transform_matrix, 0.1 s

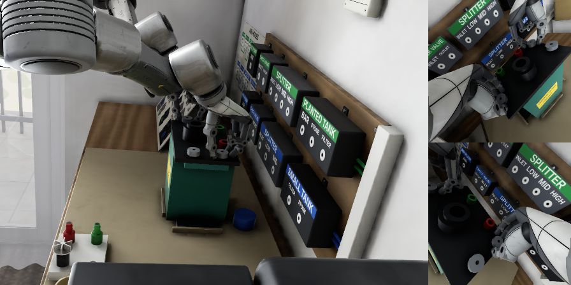R 705 -92 221, 0 -1 -100, 91 41 0, 29, tips 15 28 135, 26 73 135, 7 73 135, -11 44 71. L 641 99 221, 0 0 -100, -96 27 0, 29, tips 15 -28 134, 26 -73 135, 6 -74 135, -11 -43 71. Base. Camera 516 -941 623, 18 90 -40, 98 -13 14
right matrix: -0.411 0.912 0.001 0.705 0.912 0.411 -0.009 -0.092 -0.008 -0.003 -1.000 0.221; gripper: 0.029; thumb: 0.015 0.028 0.135; index: 0.026 0.073 0.135; middle: 0.007 0.073 0.135; ring: -0.011 0.044 0.071
left matrix: -0.272 -0.962 0.002 0.641 -0.962 0.272 -0.004 0.099 0.003 -0.003 -1.000 0.221; gripper: 0.029; thumb: 0.015 -0.028 0.134; index: 0.026 -0.073 0.135; middle: 0.006 -0.074 0.135; ring: -0.011 -0.043 0.071
base: 0.000 0.000 0.000

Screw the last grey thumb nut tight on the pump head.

right matrix: -0.408 0.913 0.001 0.705 0.913 0.408 -0.004 -0.091 -0.004 -0.001 -1.000 0.221; index: 0.026 0.072 0.135; ring: -0.011 0.044 0.072
left matrix: -0.274 -0.962 0.005 0.641 -0.962 0.274 0.000 0.100 -0.001 -0.005 -1.000 0.221; middle: 0.006 -0.073 0.135; ring: -0.011 -0.044 0.070
